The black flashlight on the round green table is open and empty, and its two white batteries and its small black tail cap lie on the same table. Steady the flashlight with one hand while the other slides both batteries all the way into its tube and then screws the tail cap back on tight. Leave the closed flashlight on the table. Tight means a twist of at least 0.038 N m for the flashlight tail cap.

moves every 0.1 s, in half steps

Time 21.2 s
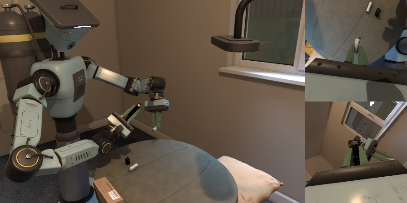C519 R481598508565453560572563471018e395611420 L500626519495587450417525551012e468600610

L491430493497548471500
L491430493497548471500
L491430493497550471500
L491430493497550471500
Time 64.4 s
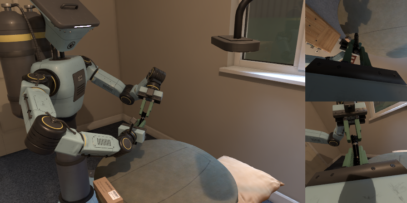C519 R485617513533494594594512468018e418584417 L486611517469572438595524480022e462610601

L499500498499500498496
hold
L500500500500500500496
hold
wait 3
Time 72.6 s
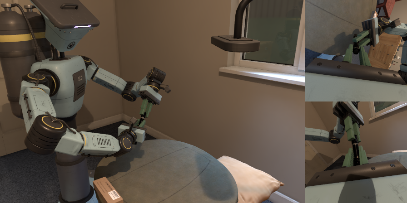C519 R485617513533494594594512468018e418584417 L486611517469572438433437461020e465607605

L500500500463586425500
L500500500463586425500
L500500500463586425500
L500500500462588423500
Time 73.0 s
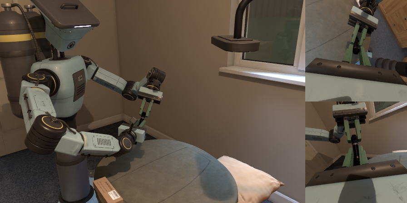C519 R485617513533494594594512468018e418584417 L486611517468572438406483528020e465606606

L501500502462588423500e501500502
L501500502462586423500
L502500499462584423500
L502500499463584425500
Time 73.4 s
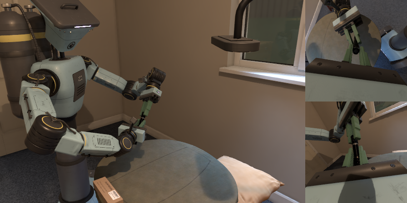C519 R485617513533494594594512468018e418584417 L485611517468572438449542575020e465605607

L502500499462586423500
L500500500462586423500
L500500500462586423500
L500500500465578430510e499502498
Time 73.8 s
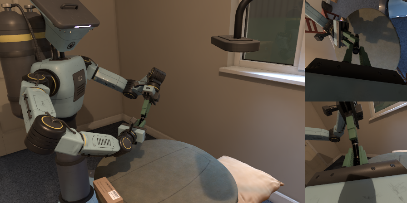C519 R485617513533494594594512467018e418584417 L485611517468572438531569565020e466604608

L502500499477550455500
hold
L500500500498502496500
hold
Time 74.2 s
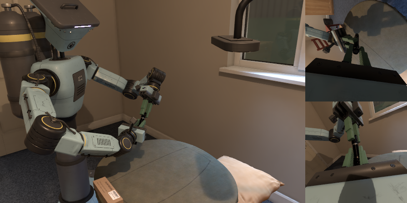C519 R485617513534494594594512467018e418584417 L486611517469572438557566548020e466605608

L500500500500500500500
hold
hold
L500500500502494506500
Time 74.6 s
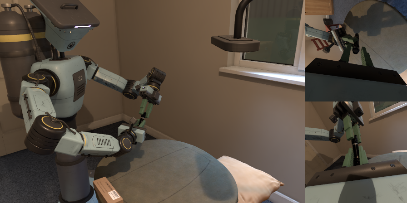C519 R485617513533494594594512468018e418584417 L486611517469572438557566548030e466605608

L500500500515464531500
L500500500529432560500
L500500500537418574500
L500500500537414575500
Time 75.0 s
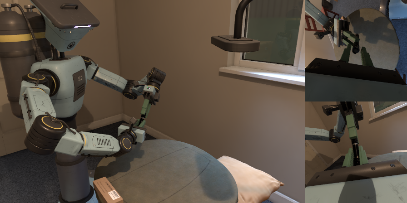C519 R485617513533494594594512468018e418584417 L486611517469572438507567574030e466605607

L500500500537414575500e496508495
L498500501537412575500
L500500500536412576500
L500500500536414576500
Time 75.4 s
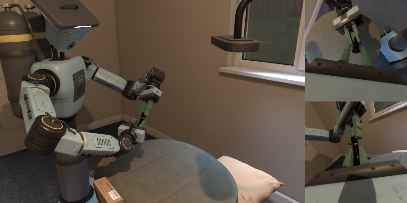C519 R485617513533494594594512468018e418584417 L486611517469572438430527566030e465606607

L500500500538414577500
L500500500538414577500e497506493
L500500500537414575500
L500500500537412575500
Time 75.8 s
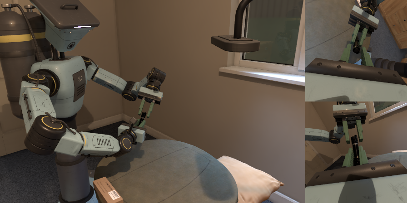C519 R485617513533494594594512468018e418584417 L486611517468572438406467509030e465607606

L500500500537414575500
L500500500537414575500
L500500500537414575500e494508492
L500500500537414575500
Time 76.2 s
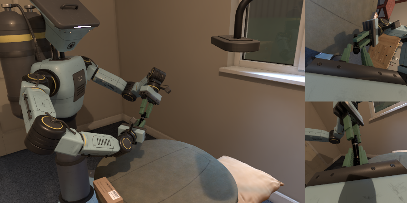C519 R485617513533494594594512468018e418584417 L486611517469572438452432445030e464607605

L499502498537414575500
L500500500537414575500
L500500500537414575500
L500500500537414575500e494508492
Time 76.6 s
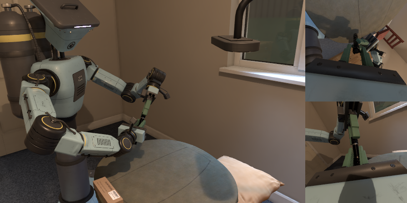C519 R485617513533494594594512468018e418584417 L486611517469572438533447422030e464608604

L500500500537412575500
L500500500537412575500
L500500500537414575500
L500500500534420573496e495508487
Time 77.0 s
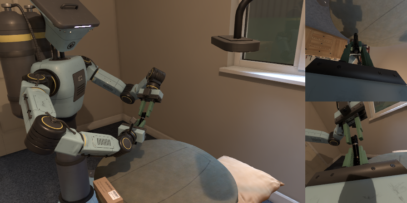C519 R485617513533494594594512468018e418584417 L486611517469572438590502457030e463610602

L500500500521450546500
L498500501509482516496
hold
L500500500500500500496
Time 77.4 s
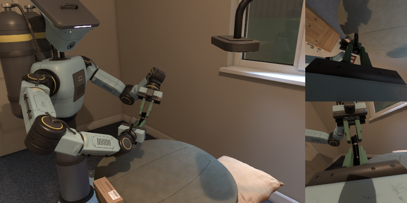C519 R485617513533494594594512468018e418584417 L486611517469572438595524480023e462611601

hold
L500500500500500500496
hold
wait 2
L500500500485536469500
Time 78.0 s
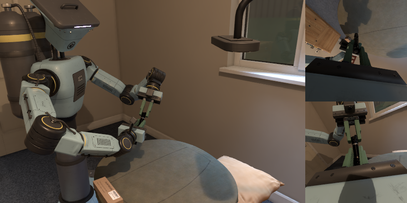C519 R485617513533494594594512467018e418584417 L486611517469572438595524480020e462611601

L500500500470572437500
L500500500463586425500
L500500500463586425500
L500500500463584425500e502498506
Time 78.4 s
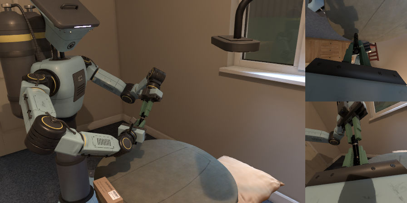C519 R485617513533494594594512468018e418584417 L486611517468572438566470431020e464609603

L500500500462586423500
L500500500462586423500
L500500500463586425500
L500500500463586425500
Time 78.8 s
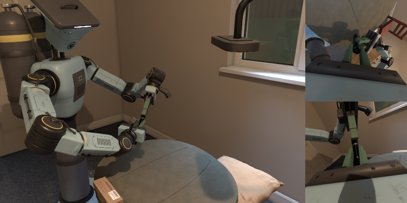C519 R485617513533494594594512468018e418584417 L486611517469572438489433427020e464608604

L500500500462588423500
L500500500462586423500e499500503
L500500500463588425500
L500500500463586425500
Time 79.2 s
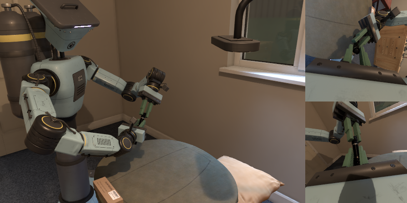C519 R485617513533494594594512468018e418584417 L486611517469572438420445477020e465607605

L500500500463586425500
L500500500463586425500
L500500500462588423500
L501502502463586425500e501500502
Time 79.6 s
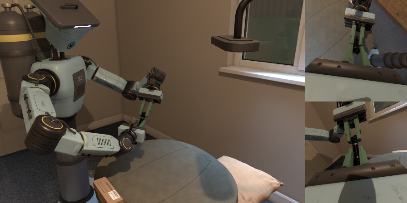C519 R485617513533494594594512468018e418584417 L485611516468572438410499544020e465606607

L501500502464586424500
L500500500464586422500
L502500499462586423500
L502500499462586423500
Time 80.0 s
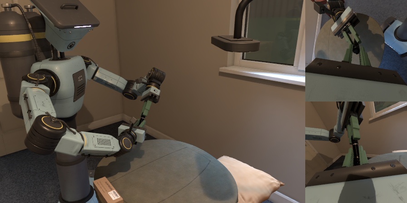C519 R485617513533494594594512468018e418584417 L485611517468572438468553578020e466605607

L502500499463586425500
L500500500462586423500e498502501
L500500500464580428510
L500500500477552455500
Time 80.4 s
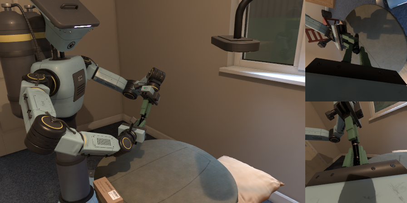C519 R485617513533494594594512468018e418584417 L486611517469572438548568555029e466605608

L500500500491520484500
hold
L500500500502492506500
L500500500515464533500
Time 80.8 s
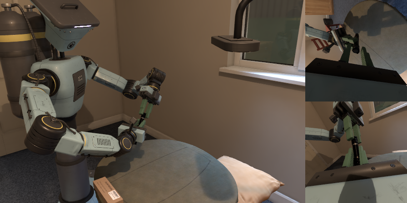C519 R485617513533494594594512468018e418584417 L486611516469572438556567549030e466604608

L500500500529432560500
L500500500536416572500
L498500501537414575500e498506494
L498500501537414575500
